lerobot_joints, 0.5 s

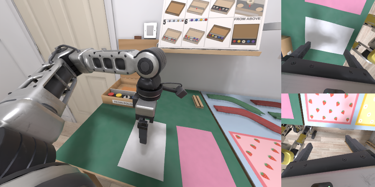R joints 118 78 -91 118 109 -111 5, 330 -341 167, 0 0 -100, 61 -79 0, 110. L joints 107 49 -88 130 108 -94 10, 309 153 107, 0 0 -100, -95 -32 0, 110. Torso joints 275. Base. Head 34 32. Camera 114 50 369, 70 47 -53, 56 -83 0
{"right_j1.pos": 118.3, "right_j2.pos": 77.9, "right_j3.pos": -90.6, "right_j4.pos": 117.5, "right_j5.pos": 108.8, "right_j6.pos": -110.9, "right_j7.pos": 5.4, "right_grip.pos": 100, "left_j1.pos": 106.6, "left_j2.pos": 49.3, "left_j3.pos": -87.8, "left_j4.pos": 130.5, "left_j5.pos": 107.8, "left_j6.pos": -93.9, "left_j7.pos": 10.4, "left_grip.pos": 100, "t1.pos": 274.6, "forward.pos": 0.0, "left.pos": 0.0, "turn_left.pos": 0.0, "pan.pos": 34.0, "tilt.pos": 32.1}

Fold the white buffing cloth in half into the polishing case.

{"right_j1.pos": 118.3, "right_j2.pos": 77.9, "right_j3.pos": -90.6, "right_j4.pos": 117.5, "right_j5.pos": 108.8, "right_j6.pos": -110.9, "right_j7.pos": 5.4, "right_grip.pos": 100, "left_j1.pos": 99.2, "left_j2.pos": 49.8, "left_j3.pos": -93.0, "left_j4.pos": 133.2, "left_j5.pos": 96.6, "left_j6.pos": -88.9, "left_j7.pos": 12.0, "left_grip.pos": 45, "t1.pos": 274.6, "forward.pos": 0.0, "left.pos": 0.0, "turn_left.pos": 0.0, "pan.pos": 34.0, "tilt.pos": 32.1}
